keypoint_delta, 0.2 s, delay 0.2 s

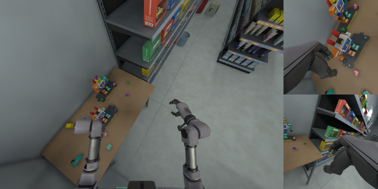R 215 649 184, -29 90 31, -7 -34 94, 50, tips 15 15 124, 23 79 125, 5 79 125, -11 40 66, -27 37 60. L -365 726 78, -4 95 -30, 62 -21 -76, 40, tips 15 -20 124, 23 -75 125, 5 -75 125, -11 -41 66, -27 -37 60. Base. Head 0 66. Camera 980, 0 91 41, 100 0 0

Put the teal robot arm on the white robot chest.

R500500500500502496499499504t500500500i500500500r500500500l500500500 L496518484454450435492488451t499503500i500499501m500499501r500500500l500500500 B500500500
